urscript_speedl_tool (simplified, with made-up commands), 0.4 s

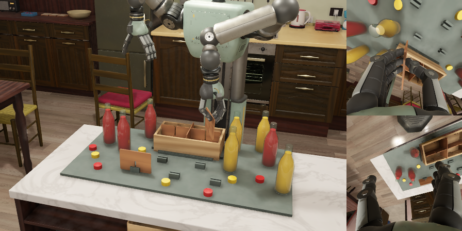R -150 424 1619, 0 100 0, 85 0 -53, 126, tips 0 -75 145, 23 74 147, 0 74 147, -23 74 147. L 162 601 1346, 9 100 1, -98 9 -15, 0, tips 0 9 144, 23 -8 146, 0 -7 146, -23 -7 146. Base. Camera 824, 1 41 91, 100 -1 0

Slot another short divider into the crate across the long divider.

right: speedl(in_tool([0.000, 0.000, 0.000, 0.00, 0.00, 0.00]), a=5)
right: rq_move(0)
right: set_thumb([0.000, 0.000, 0.000])
right: set_index([0.000, 0.000, 0.000])
right: set_middle([0.000, 0.000, 0.000])
right: set_ring([0.000, 0.000, 0.000])
left: speedl(in_tool([-0.116, 0.015, 0.005, -0.01, 0.06, 0.71]), a=5)
left: rq_move(254)
left: set_thumb([0.000, 0.000, 0.000])
left: set_index([0.000, 0.000, 0.000])
left: set_middle([0.000, 0.000, 0.000])
left: set_ring([0.000, 0.000, 0.000])
set_base([0.000, 0.000, 0.000])
